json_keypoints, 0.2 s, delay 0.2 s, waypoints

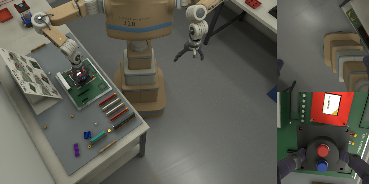R 301 -388 125, 0 1 -100, -64 77 1, 47, tips 0 -32 145, 0 31 146. L 366 253 362, 0 0 -100, 0 -100 0, 126, tips 0 75 146, 0 -74 147. Base. Camera 1097 -63 1388, -47 2 -88, 6 100 0
{"right": {"points": [300.3, -388.7, 244.9, 321.9, -413.2, 124.7, 279.2, -362.0, 125.1], "thumb": [0.0, -32.4, 145.5], "index": [0.0, 30.9, 146.1]}, "left": {"points": [365.3, 252.4, 482.1, 365.4, 179.7, 362.0, 365.7, 325.8, 362.3], "thumb": [0.0, 74.6, 146.0], "index": [0.0, -74.0, 146.6]}, "base": [0.0, 0.0, 0.000]}

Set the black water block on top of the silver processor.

{"right": {"points": [301.8, -387.9, 245.5, 318.4, -407.0, 125.3, 284.9, -366.8, 125.7], "thumb": [0.0, -4.8, 136.5], "index": [0.0, -8.9, 130.1]}, "left": {"points": [366.8, 253.2, 481.4, 366.6, 180.2, 361.4, 366.8, 326.3, 361.4]}, "base": [-33.9, -15.0, -0.100]}
